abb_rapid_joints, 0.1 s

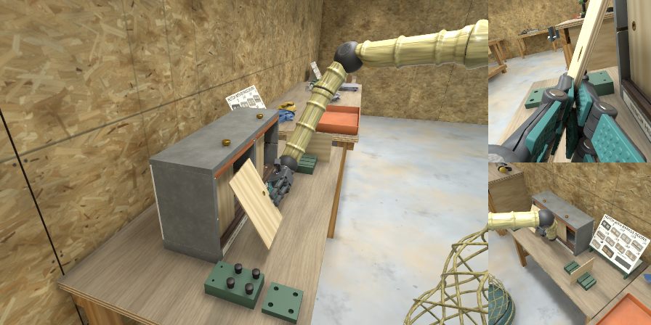R joints 87 40 36 85 -129 57 51, 741 -146 132, 18 98 -10, 85 -21 -48, 6. Torso joints 799. Base. Camera 703 652 632, 15 -90 -42, -99 -16 -1
MoveAbsJ [86.6,39.7,36.4,85.0,-129.2,56.8,50.9], vmax, fine, tool0;
g_MoveTo 5.6;
Set_torso [798.5];
Set_base [0.0,0.0,0.0];

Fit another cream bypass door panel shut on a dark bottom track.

MoveAbsJ [83.0,38.1,39.8,81.5,-127.8,59.4,48.0], vmax, fine, tool0;
g_MoveTo 0.0;
